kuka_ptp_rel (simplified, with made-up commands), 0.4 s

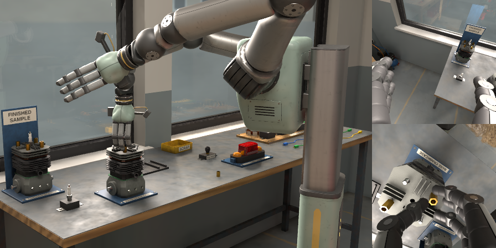R joints 105 1 -113 75 -72 20 61, 574 18 203, 1 0 -100, -24 97 0, 22, tips 0 -18 144, 23 6 143, 0 22 147, -23 6 143. L joints 42 139 -42 142 -12 0 -146, 470 421 470, 86 -7 -50, -8 -100 0, 126, tips 0 76 145, 23 -74 147, 0 -74 147, -23 -74 147. Torso joints 767. Base. Camera -253 1536 661, 36 -91 -22, -93 -37 1

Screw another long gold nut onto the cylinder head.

R: PTP_REL {A1 0.17, A2 0.10, A3 0.15, A4 0.23, A5 -0.14, A6 0.05, A7 0.10}
R: GRIP(23.6)
R: SET_thumb({thumb_x 0.0, thumb_y 1.6, thumb_z 1.2})
R: SET_index({index_x 0.0, index_y 4.9, index_z 1.7})
R: SET_middle({middle_x 0.0, middle_y -4.2, middle_z -0.4})
R: SET_ring({ring_x 0.0, ring_y 4.9, ring_z 1.7})
